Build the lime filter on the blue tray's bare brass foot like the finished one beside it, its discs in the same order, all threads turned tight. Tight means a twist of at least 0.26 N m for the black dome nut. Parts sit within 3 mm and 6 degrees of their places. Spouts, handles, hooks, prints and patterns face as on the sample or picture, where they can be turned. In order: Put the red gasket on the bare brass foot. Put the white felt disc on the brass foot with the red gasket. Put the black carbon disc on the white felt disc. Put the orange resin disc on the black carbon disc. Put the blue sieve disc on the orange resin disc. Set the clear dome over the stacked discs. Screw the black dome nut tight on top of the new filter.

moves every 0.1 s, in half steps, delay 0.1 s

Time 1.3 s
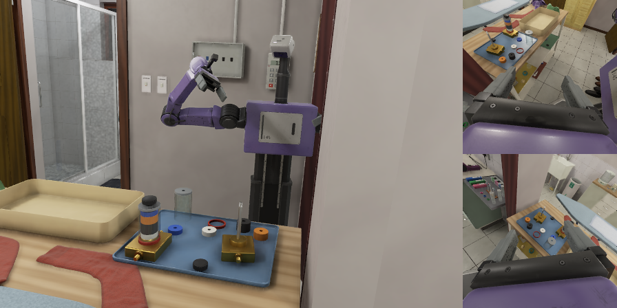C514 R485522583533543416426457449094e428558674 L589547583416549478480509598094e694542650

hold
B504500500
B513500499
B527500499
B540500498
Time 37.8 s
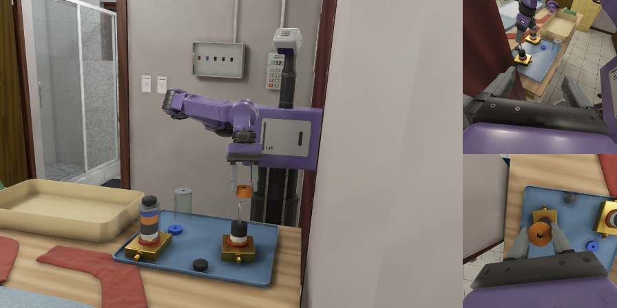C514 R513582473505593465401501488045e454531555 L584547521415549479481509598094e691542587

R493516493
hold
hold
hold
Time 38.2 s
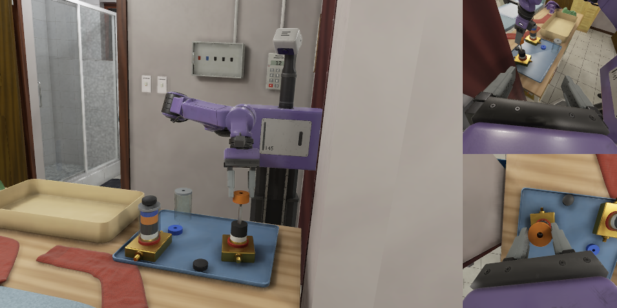C514 R512584472505593464401501489045e453533555 L584547522415549479481509598094e691542587

R502502500500502500500
R500506502
R500512502
R500520502
R500540500
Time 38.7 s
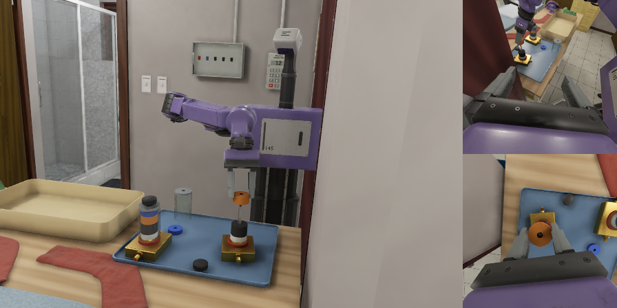C514 R512585473505593464401501490045e453533554 L584547522415549479481509598094e691542587

R500560500
R500570500
R502566500
R500550500
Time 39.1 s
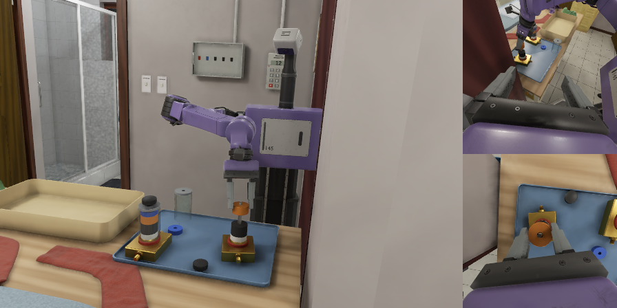C514 R512595472505593464401501490045e453537553 L584547522415549479481509598094e691542587

R500532500e499518496
R500514500
hold
hold
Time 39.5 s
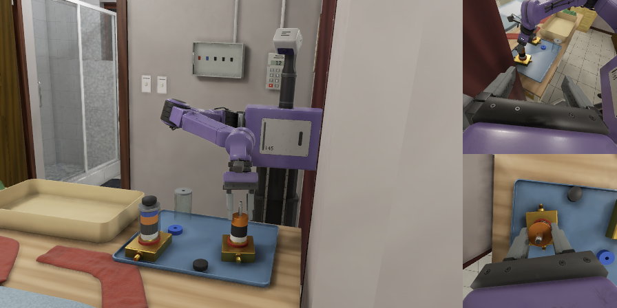C514 R512601472504593464401501490045e453539553 L584547522415549479481509598094e691542587

R500502500500500500519
hold
hold
hold
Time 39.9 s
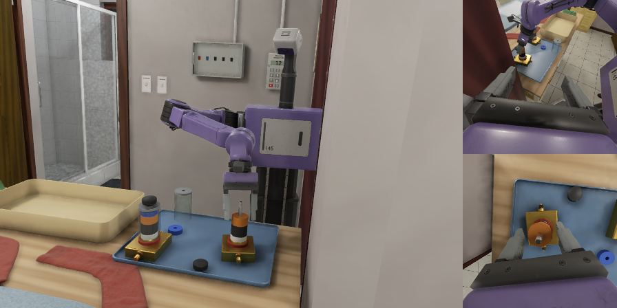C514 R512601472504593464401501490064e453539553 L584547522415549479481509598094e691542587

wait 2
R494478519502502500500
R482458539504504501500
R456458561506508501500
R427478569506510501500
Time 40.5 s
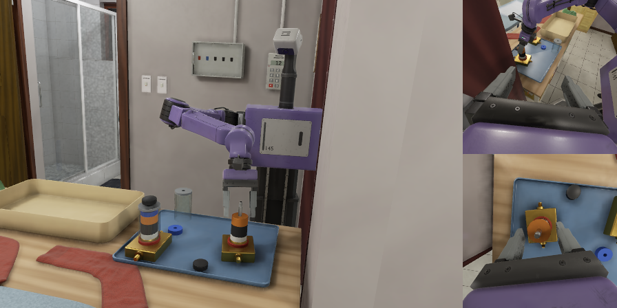C514 R511597476504594465400501491064e449536557 L584547521415549480481508598094e691542587

R406512565506510501500e431516570
R394542553506508501500e433534571
R392562544508508500500e442542566
R392568540508508500500e448538569
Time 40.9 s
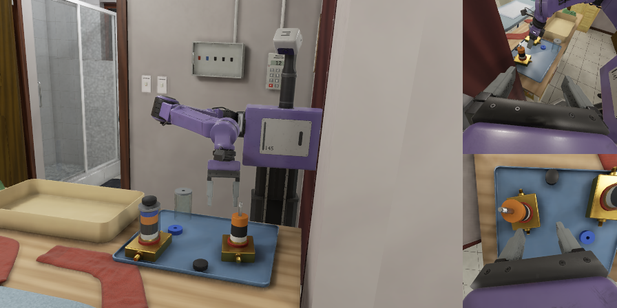C514 R494599487501595468400500497064e438540570 L584547522415549479481509598094e691542587

R394568541506508501500e457540565
R394566541506508501500
R399564539506508501500
R406560535506508501500
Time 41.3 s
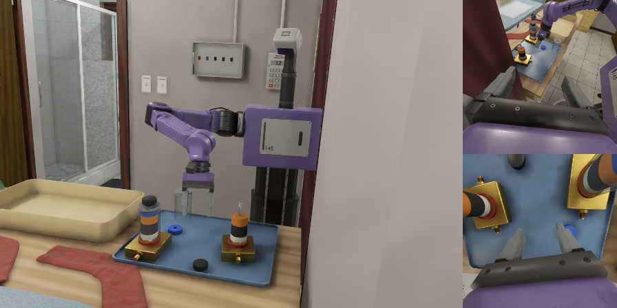C514 R475611494500596471400501502064e430547582 L584547522415549479481509598094e691542587

R428548525
R452534517502504500500
R476516510
hold
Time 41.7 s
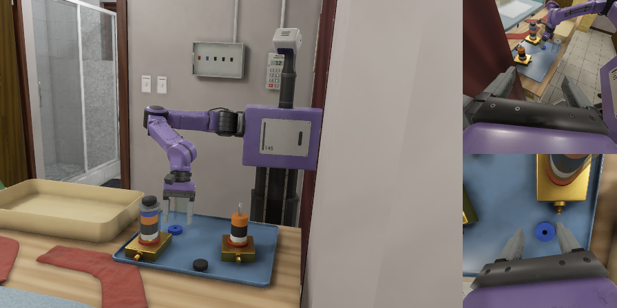C514 R463620499499596473400500505064e428550588 L584547522415549479481509598094e691542587

hold
hold
hold
R500512500
R498524500
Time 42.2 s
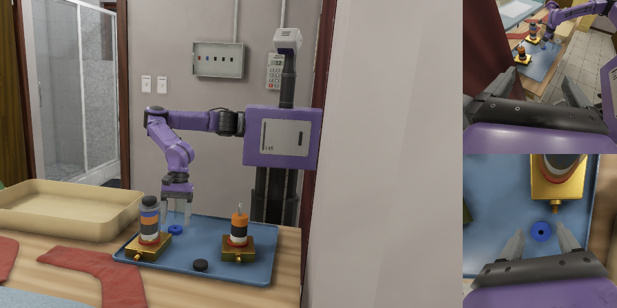C514 R462620499499596473400500505064e428550588 L584547522415549479481509598094e691542587

R498532502
R498528500
R500518500
R500510500
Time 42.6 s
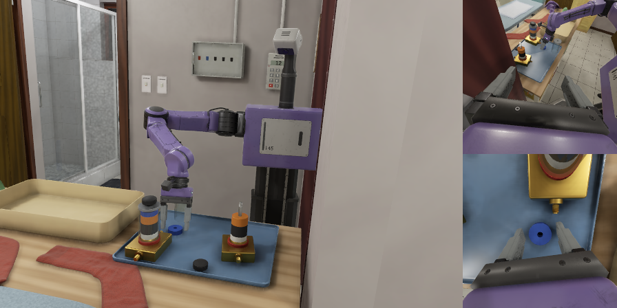C514 R462625499499596473400500505064e428551587 L584547522415549479481509598094e691542587

hold
hold
hold
R500500500500500500479
hold
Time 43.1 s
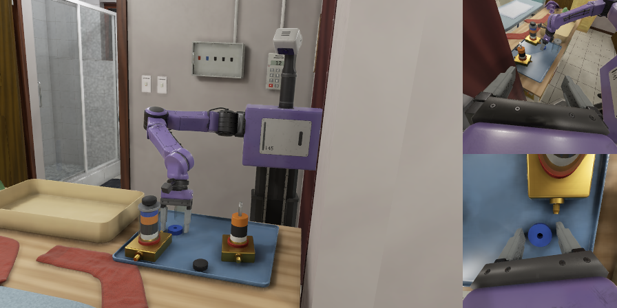C514 R462626499499596473400500505064e428551587 L584547522415549479481509598094e691542587

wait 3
R500500500500500500497
hold
hold
R509474498
R518446491
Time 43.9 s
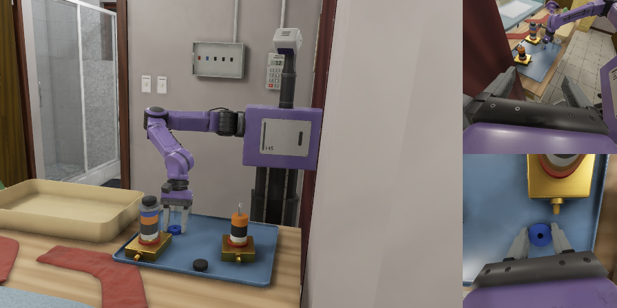C514 R462625499499596473400500505045e428551587 L584547522415549479481509598094e691542587

R541420477500496500500
R561414467500494500500e519476455
R580414456500492500500
R586420454500492500500
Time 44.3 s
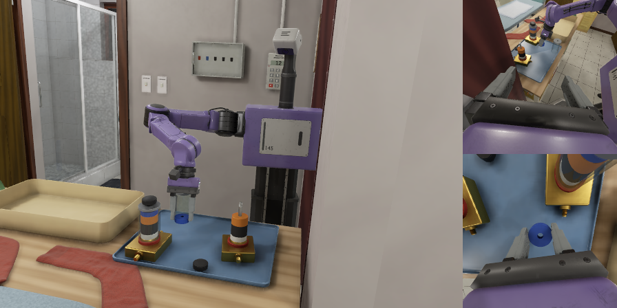C514 R472611494500596473400500502045e431547581 L584547522415549479481509598094e691542587

R589422452500492500500
R591424452500492500500
R591422452498492500500
R591422452498492500500
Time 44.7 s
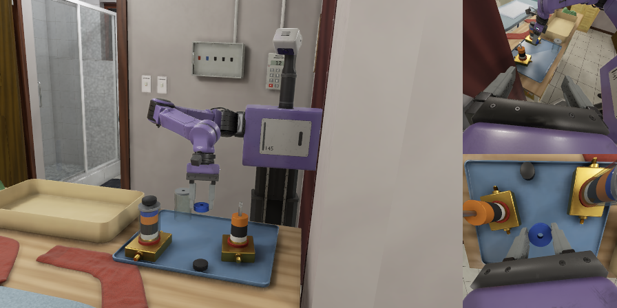C514 R488597485501596473400500497045e439538568 L584547522415549479481509598094e691542587

R591424452498492500500e563460439
R591426452498492500500e566466442
R591438452498492500500e570472442
R588454454498492500500e571480447
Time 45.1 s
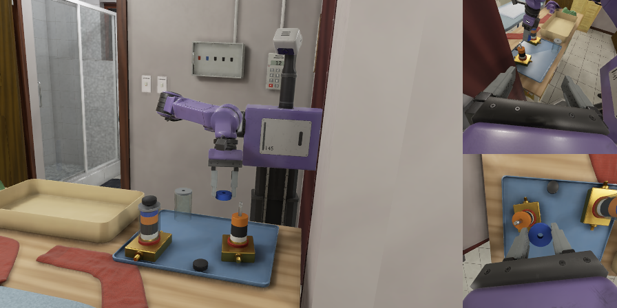C514 R504584477502596473400500493045e451532557 L584547522415549479481509598094e691542587

R563490467500494500500
R534522482
R509530494
R500522498
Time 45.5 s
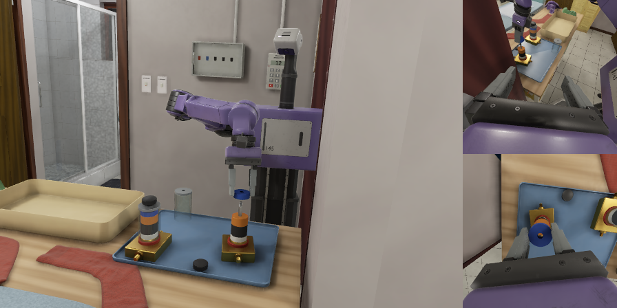C514 R513584472503596473400500490045e458532552 L585547521415549479481509598094e691542587

hold
hold
hold
R500504500
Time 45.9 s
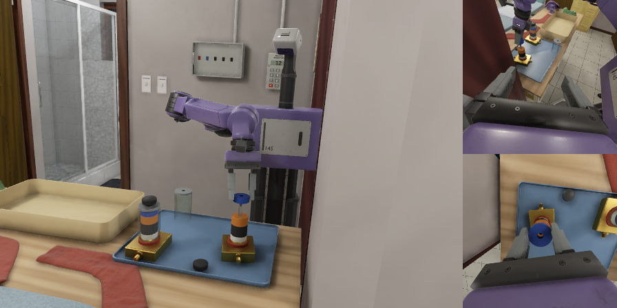C514 R513586472503596473401500490045e458532552 L584547522415549479481509598094e691542587

R498508500
R498516502
R498522502
R500540500
